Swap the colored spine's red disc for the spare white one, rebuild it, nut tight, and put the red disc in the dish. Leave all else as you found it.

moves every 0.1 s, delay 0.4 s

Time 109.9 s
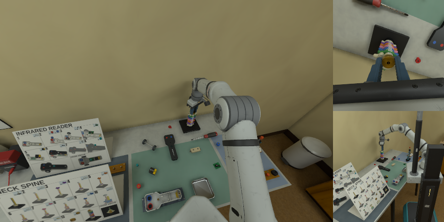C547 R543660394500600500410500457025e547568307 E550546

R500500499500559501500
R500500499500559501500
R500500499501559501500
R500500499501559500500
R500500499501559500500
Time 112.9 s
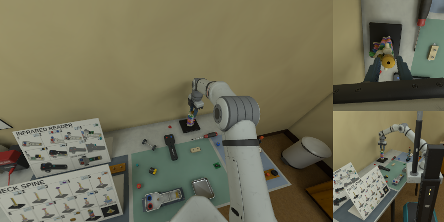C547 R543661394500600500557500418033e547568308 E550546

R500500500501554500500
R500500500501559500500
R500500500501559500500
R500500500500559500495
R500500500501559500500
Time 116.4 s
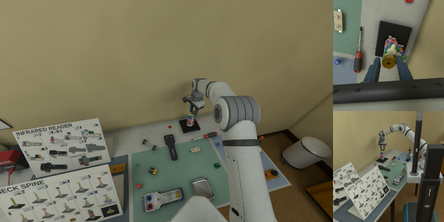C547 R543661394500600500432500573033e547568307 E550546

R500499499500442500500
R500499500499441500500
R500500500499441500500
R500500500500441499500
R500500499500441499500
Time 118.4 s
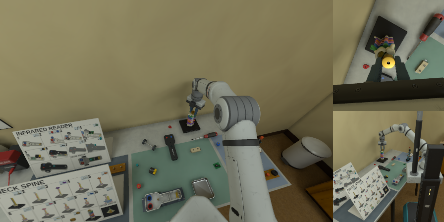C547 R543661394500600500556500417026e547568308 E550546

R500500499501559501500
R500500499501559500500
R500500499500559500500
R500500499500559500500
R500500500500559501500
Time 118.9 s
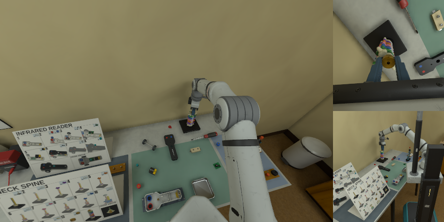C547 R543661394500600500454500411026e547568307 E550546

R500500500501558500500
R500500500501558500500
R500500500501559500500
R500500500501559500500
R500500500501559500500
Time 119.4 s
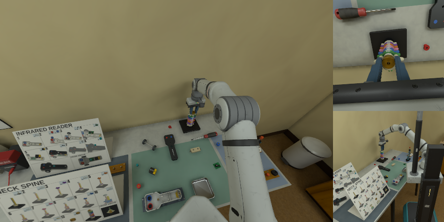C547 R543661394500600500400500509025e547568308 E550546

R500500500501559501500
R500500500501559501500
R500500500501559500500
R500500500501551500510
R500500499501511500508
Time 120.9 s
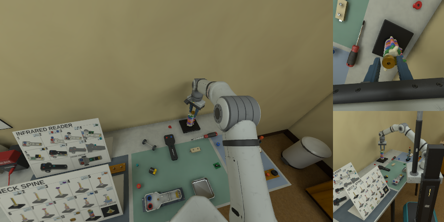C547 R543661394500600500418500557033e547568308 E550546

R500500500500441500500
R500499499500441499500
R500499500499441499500
R500500500499441500500
R500501500499441500500
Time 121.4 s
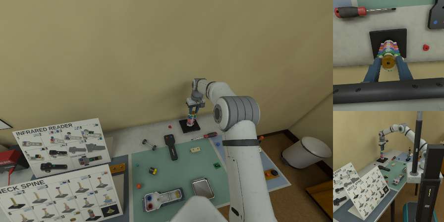C547 R543661394500600500416500446033e547568308 E550546

R500500499500442500500
R500499500500442500500
R500499500500441500500
R500500500500441499500
R500500500500441499500
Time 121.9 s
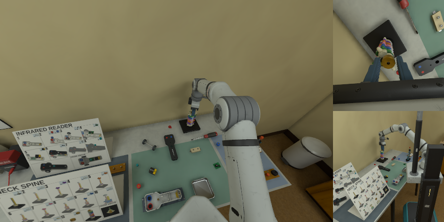C547 R543661394500600500507500400033e547568308 E550546

R500500500499445500500
R500500500499465500500
R500500500500487500500
hold
hold
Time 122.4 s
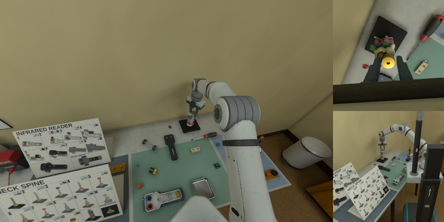C547 R543661394500600500586500449033e547568308 E550546

R500500500500524500489
R500500500500548500500
R500499500501558500500
R500499499501558500500
R500499499501559500500
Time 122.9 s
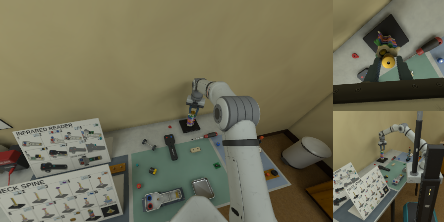C547 R543661394500600500594500465033e547568308 E550546

R500500499501559501500
R500500499501559501495
R500500499500559500500
R500500499500559500500
R500500499500559500500
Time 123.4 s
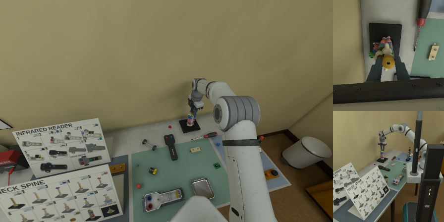C547 R543661394500600500516500401026e547568307 E550546

R500500499501559500500
R500500499501559500500
R500500499500558501500
R500500499500558501500
R500500499500559500500
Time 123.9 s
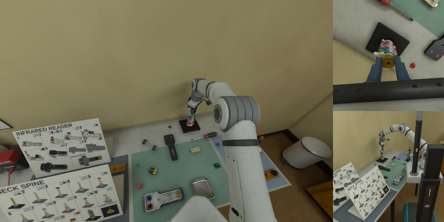C547 R543661394500600500421500439026e547568308 E550546

R500500499501559500500
R500500499501559500500
R500500499501559501500
R500500499501559501500
R500500499500559501500
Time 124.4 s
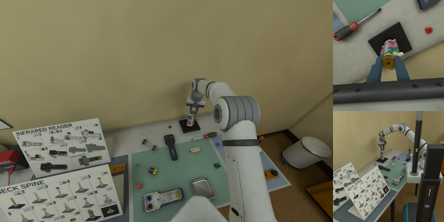C547 R543661394500600500408500540026e547568308 E550546

R500500499500559500500
R500500499501551500510
R500500499500511500508
R500500499500468500500
R500499501500446500500
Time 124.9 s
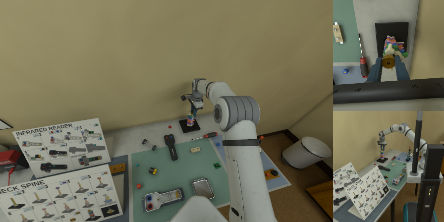C547 R543661394500600500491500600026e547568308 E550546

R500499501500441500500
R500499500499441500500
R500500500499441499500
R500500500500441499500
R500500500500441500500
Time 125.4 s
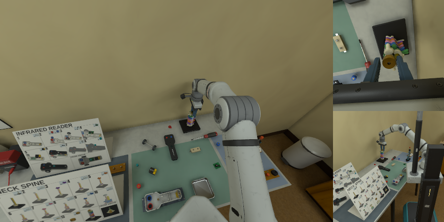C547 R543661394500600500469500595034e547568308 E550546

R500499500499441500500
R500500500499442500500
R499500500499442499500
R500500499500441499500
R500499499500441500500
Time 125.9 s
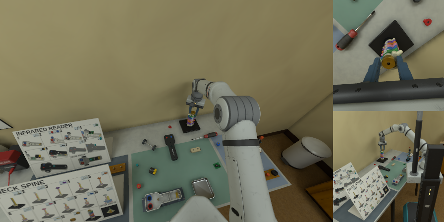C547 R543661394500600500402500518034e547568308 E550546

R500500500499441500500
R500500500499441500500
R500500500500441500500
R500499500500442500500
R500499500500442499500
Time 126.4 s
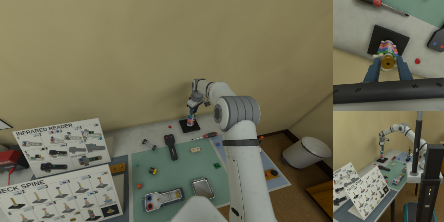C547 R543661394500600500437500422034e547568308 E550546

R500500500500441499500
R500500500499441500500
R500500500499441500500
R500500500500449500488
R500500499500489500500
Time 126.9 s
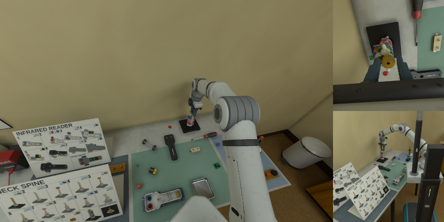C547 R543661394500600500548500412034e547568307 E550546

R500499499500532500500
R500500500501554500500
R500500500501559500500
R501500500501559500500
R501500500500559500495
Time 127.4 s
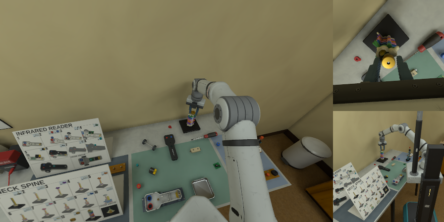C547 R543661394500600500585500447028e547568308 E550546

R501500500500559500500
R501500499501559500500
R501500499501559500500
R501500499501559500500
R501500499500559500500
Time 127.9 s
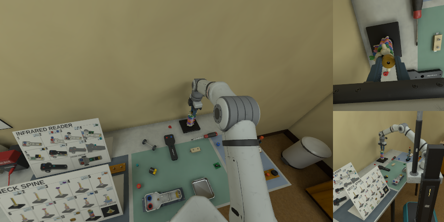C547 R543661394500600500495500400026e547568308 E550546

R500500499500559501500
R500500499500559501500
R500500499500559500500
R500500499500558500500
R500500499501558500500
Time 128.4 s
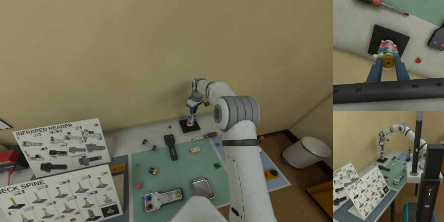C547 R543661394500600500410500457026e547568308 E550546

R500500499501559500500
R500500499501559501500
R499500499501559501500
R499500499501559501500
R499500499501559501500
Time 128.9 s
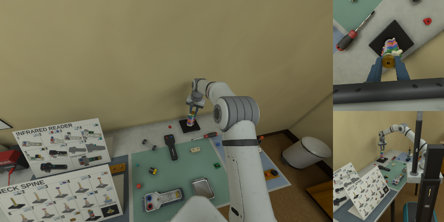C547 R543661394501600500419501558025e547568308 E550546

R499500499501555500500
R499500499500535500500
R499500500500513500500
hold
hold
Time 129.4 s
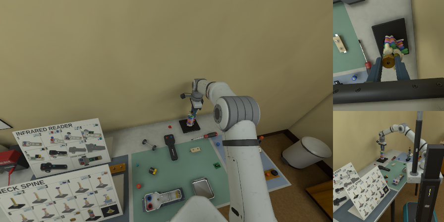C547 R543661394500600500512500599025e547568308 E550546

R499500500500476500510
R499500500500452500508
R500499499499442500500
R500499500499442500500
R500499500500441500500
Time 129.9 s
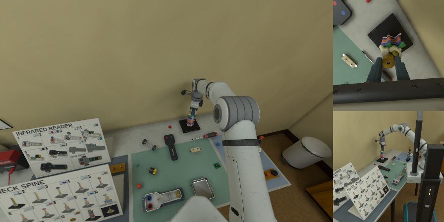C547 R543661394501600500521500598025e547568308 E550546

R500500500500441500500
R500500500499441500500
R501500500499441499500
R500500500500441499500
R500499499500442500500
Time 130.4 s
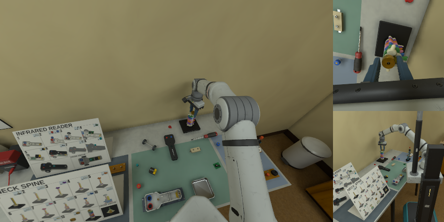C547 R543661393500600500432500573033e547568307 E550546

R500499500499442500500
R500500501499441499500
R500500500500441499500
R500500499500441500500
R500499500499441500500
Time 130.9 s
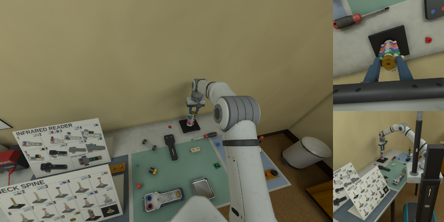C547 R543661394500600500403500476033e547568308 E550546

R500500500499441500500
R500500500500442499500
R500500499500442499500
R500499500499441500500
R500500500499441500500
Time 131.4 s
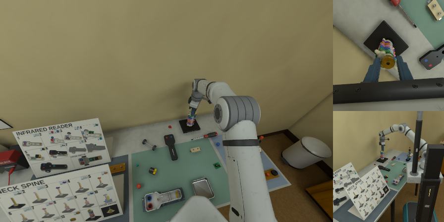C547 R543661394500600500476500403033e547568308 E550546

R500500500500441500500
R500500499500445500500
R500499500500465500500
R500500500500487500500
hold
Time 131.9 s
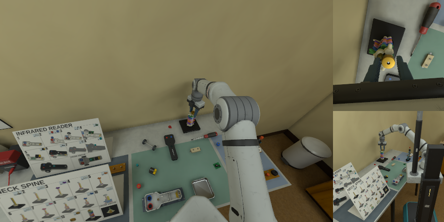C547 R543661394500600500580500440033e547568308 E550546

hold
R500500500500523500484
R500500500500547500500
R500500500500557500500
R501499500501557500500
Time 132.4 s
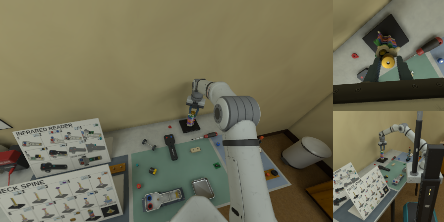C547 R543661394500600500595500468033e547568308 E550546

R501499500501557500500
R501500500501558500500
R501500500501558500500
R501500499501558500500
R501500499501557500500
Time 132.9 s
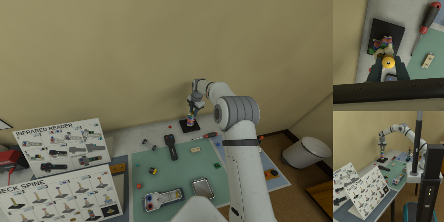C547 R543661394500600500539500408026e547568308 E550546

R501500499501557500500
R501500499501558500500
R501500499501558500500
R501500499500557500500
R500500499500557500500
